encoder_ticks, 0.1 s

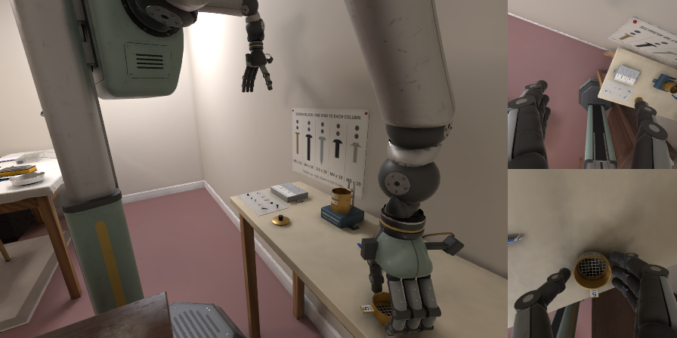R joints 72 93 -127 94 -36 -2 -144, 238 -608 27, 0 0 -100, -60 -80 0, 61, tips 0 -43 145, 23 36 147, 0 36 147, -23 38 147. L joints 127 17 -122 89 -71 35 -112, 568 108 427, 0 0 -100, 0 -100 0, 126, tips 0 76 145, 23 -74 147, 0 -74 147, -23 -74 147. Torso joints 824. Base. Camera -140 -724 385, 59 75 -29, 77 -63 -6
2868,3102,608,3113,1643,2021,412,61,0,-43,145,23,36,147,0,36,147,-23,38,147,3491,2242,665,3064,1238,2448,777,126,0,76,145,23,-74,147,0,-74,147,-23,-74,147,824,0,0,2048

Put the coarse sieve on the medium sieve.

2868,3103,609,3113,1642,2020,412,52,0,-38,145,23,31,147,0,31,147,-23,33,147,3491,2241,665,3064,1238,2448,777,126,0,76,145,23,-74,147,0,-74,147,-23,-74,147,824,0,0,2048
